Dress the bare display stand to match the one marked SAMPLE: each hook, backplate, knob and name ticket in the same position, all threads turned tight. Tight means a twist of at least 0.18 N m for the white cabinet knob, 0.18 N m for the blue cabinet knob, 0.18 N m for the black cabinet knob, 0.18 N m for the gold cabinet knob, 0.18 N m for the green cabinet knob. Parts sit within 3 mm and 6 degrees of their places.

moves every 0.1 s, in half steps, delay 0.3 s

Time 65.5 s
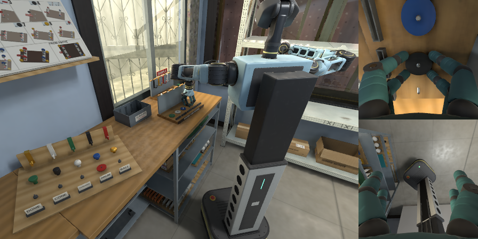C531 R669603542500600500583500445112t519434631i519566631m481566631r481434631e730558495 L523661569500600500421500562033t519525631i519476631m481477631r481524631e503576501

L496434492500506500500t499500500
L493420485500516500500
L484430462500544500500
L474450439498572499500
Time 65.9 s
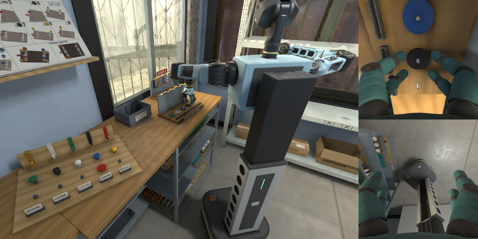C531 R669603542500600500583500445112t519434631i519566631m481566631r481434631e730558495 L523656569500600500422500562038t519527631i519473631m481473631r481526631e502575500

L468474422498590499500
L465490416498596499500e453484433
L465498418498596499500
L467500423498592499500
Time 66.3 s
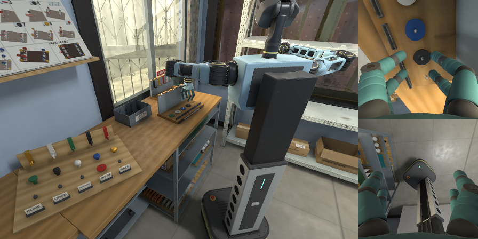C531 R670603542500600500583500445112t519434631i519566631m481566631r481434631e730558495 L520645562500600501444499583038t518527631i519473631m481473631r481527631e495569494

L473500434498578499500
L480500450498558499500
L488500470498534499500
hold
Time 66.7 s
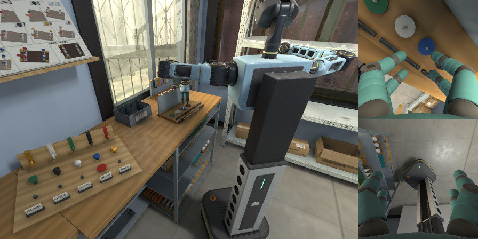C531 R669603542500600500583500445112t519434631i519566631m481566631r481434631e730558495 L514644548500600501498499600038t518527631i519473631m481473631r481527631e487567481

L500500496
hold
hold
hold
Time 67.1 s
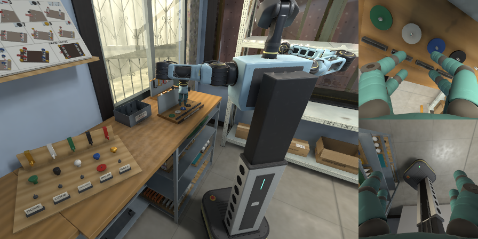C531 R669603542500600500583500445112t519434631i519566631m481566631r481434631e729558495 L512644543501600500519500598038t518527631i519473631m481473631r481527631e485567475

B500504506
B499510516
B497518527
B496525537
B496531547
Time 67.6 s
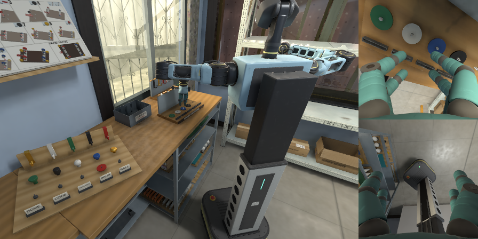C531 R669604543500600500584500445112t519434631i519566631m481566631r481434631e729558496 L512644542500600500518500598038t518527631i519473631m481473631r481527631e484567474

B495536556
B493541564
B492545569
B492548574
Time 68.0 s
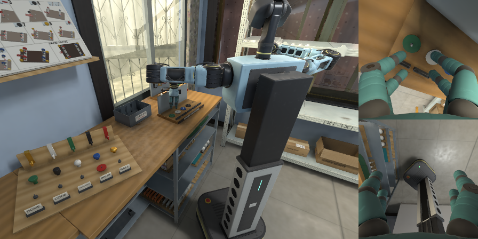C531 R648603545500600500589500455112t519434631i519566631m481566631r481434631e713558505 L492644528500600500507500600038t518527631i519473631m481473631r481527631e472567457

B491550577
B491551579
B491550578
B491549576
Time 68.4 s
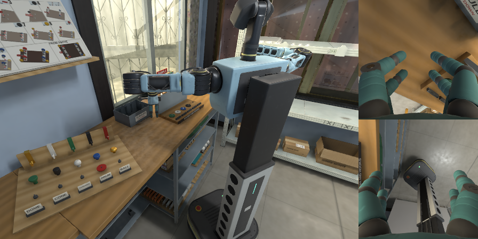C531 R608604544500600500597500474112t519434631i519566631m481566631r481434631e680558518 L459644495500600500487500599038t518527631i519473631m481473631r481527631e454567421

B492547572
B493543566
B494539560
B494534552
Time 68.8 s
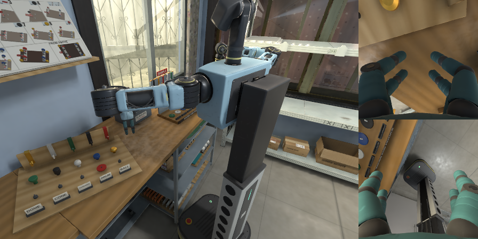C531 R564603531500600500600500498112t519434631i519566631m481566631r481434631e640558523 L430645449501600500464500593038t518527631i519473631m481473631r481527631e443567376

B496528543
B497521532
B498514522
B499507511
